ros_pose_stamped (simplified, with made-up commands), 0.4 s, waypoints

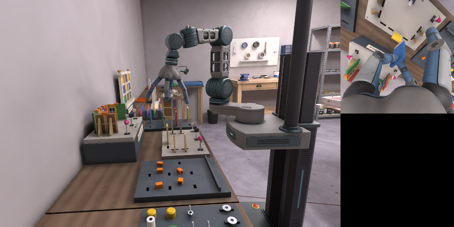R 480 56 245, 16 -3 -99, 16 99 -1, 1, tips 0 -10 156, 97 0 156, 0 10 157, -98 0 156. Base. Camera 421 988 402, 5 -97 -24, -100 -4 -5
pose: {position: {x: 0.4801, y: 0.0556, z: 0.2448}, orientation: {x: 0.080, y: 0.993, z: -0.010, w: 0.081}}
gripper: {position: 0.0009}
thumb: {thumb_x: 0.0000, thumb_y: -0.0102, thumb_z: 0.1562}
index: {index_x: 0.0969, index_y: 0.0000, index_z: 0.1561}
middle: {middle_x: 0.0000, middle_y: 0.0097, middle_z: 0.1571}
ring: {ring_x: -0.0975, ring_y: 0.0000, ring_z: 0.1559}
base: {forward: 0.0000, left: 0.0000, turn_left: 0.000}

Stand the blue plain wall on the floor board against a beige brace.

pose: {position: {x: 0.4544, y: 0.1109, z: 0.2079}, orientation: {x: -0.031, y: 0.996, z: 0.003, w: 0.079}}
gripper: {position: 0.0000}
thumb: {thumb_x: 0.0000, thumb_y: 0.0148, thumb_z: 0.1391}
index: {index_x: 0.0967, index_y: 0.0000, index_z: 0.1562}
middle: {middle_x: 0.0000, middle_y: -0.0285, middle_z: 0.1250}
ring: {ring_x: -0.0974, ring_y: 0.0000, ring_z: 0.1560}
